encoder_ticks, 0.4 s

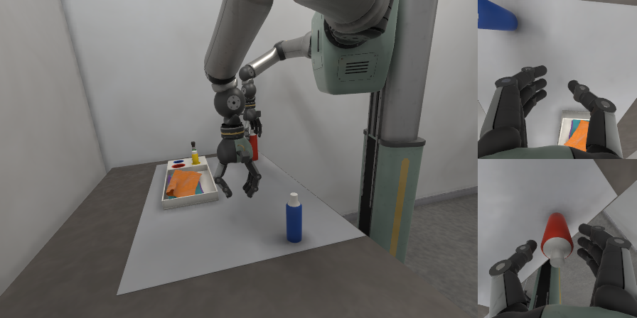R joints 104 65 -125 120 -68 -6 -106, 408 -347 133, -1 -1 -100, -37 -93 1, 68, tips 0 -44 145, 23 42 147, 0 42 147, -23 42 147. L joints 101 61 -124 128 -67 -10 -4, 375 298 123, -1 0 -100, 92 39 -1, 35, tips 0 27 145, 23 -25 147, 0 -25 147, -23 -25 147. Torso joints 757. Base. Camera 257 869 394, 18 -94 -30, -98 -16 -8
3234,2790,621,3415,1272,1982,836,68,0,-44,145,23,42,147,0,42,147,-23,42,147,3194,2745,635,3501,1282,1931,1998,35,0,27,145,23,-25,147,0,-25,147,-23,-25,147,757,0,0,2048

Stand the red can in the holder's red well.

3198,2791,640,3406,1282,1964,827,68,0,-44,145,23,42,147,0,42,147,-23,42,147,3193,2746,635,3501,1282,1931,1998,35,0,27,145,23,-25,147,0,-26,147,-23,-25,147,757,0,0,2048
